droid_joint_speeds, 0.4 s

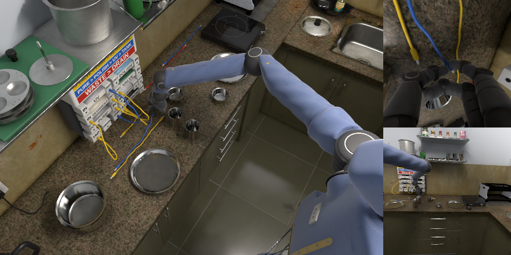R joints 75 50 -94 69 -61 -28 132, 933 -627 54, 29 -34 -89, 83 -37 41, 0, tips 0 -7 170, 15 14 176, -15 -26 119. Torso joints 859. Base. Camera 414 370 1502, 17 -53 -83, -95 -30 0

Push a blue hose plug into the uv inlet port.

[0.16, 0.16, 0.08, 0.39, -0.15, 0.06, 0.10, 1.00, 0.000, 0.000, 0.000, 0.000, 0.000, 0.000, 0.000, 0.000, 0.000, 0.001, 0.000, 0.000, 0.000]
